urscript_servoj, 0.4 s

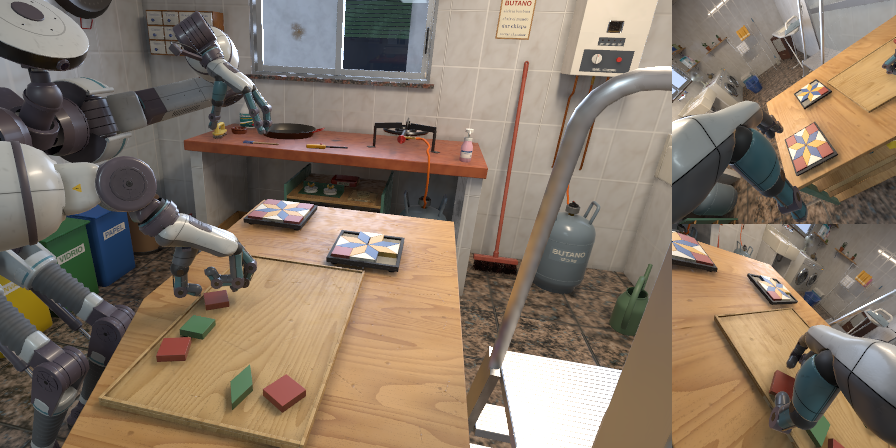R joints 140 67 -104 119 76 -51 29, 712 -242 25, 2 1 -100, 88 48 2, 29, tips 24 24 133, 24 92 135, 9 54 92. L joints 142 66 -68 136 86 -98 68, 550 220 244, 0 0 -100, -100 0 0, 119, tips 22 14 152, 30 -130 154, 6 -130 154. Torso joints 281. Camera 1055 -839 445, -19 90 -38, 97 22 4
servoj([2.4434, 1.1732, -1.8195, 2.0785, 1.3325, -0.8968, 0.5126]) # right
rq_move(193) # right
set_thumb([0.024, 0.024, 0.133]) # right
set_index([0.024, 0.092, 0.135]) # right
set_middle([0.009, 0.054, 0.092]) # right
servoj([2.4819, 1.1497, -1.1932, 2.3729, 1.4989, -1.7054, 1.1901]) # left
rq_move(0) # left
set_thumb([0.022, 0.014, 0.152]) # left
set_index([0.030, -0.130, 0.154]) # left
set_middle([0.006, -0.130, 0.154]) # left
set_torso([0.281])

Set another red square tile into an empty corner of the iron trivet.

servoj([2.4265, 1.1726, -1.8220, 2.0782, 1.3136, -0.8849, 0.5189]) # right
rq_move(202) # right
set_thumb([0.024, 0.027, 0.133]) # right
set_index([0.025, 0.088, 0.134]) # right
set_middle([0.009, 0.054, 0.090]) # right
